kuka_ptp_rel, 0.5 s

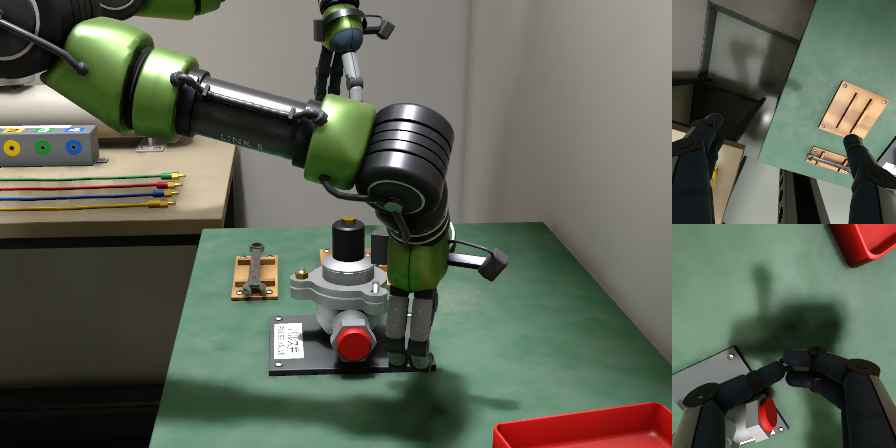R joints 10 5 71 42 -73 88, 496 -225 44, 0 0 -100, -34 -94 0, 0, tips 0 -8 128, 12 8 130, -12 8 131. L joints 26 3 99 41 -106 90, 459 324 193, 0 -1 -100, 26 -97 1, 126, tips 0 75 145, 12 -73 147, -12 -74 147. Torso joints 815. Base. Camera 366 -1021 457, 6 95 -32, 100 -6 0

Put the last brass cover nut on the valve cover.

R: PTP_REL {A1 -4.37, A2 -6.16, A3 16.56, A4 -3.59, A5 1.79, A6 18.94}
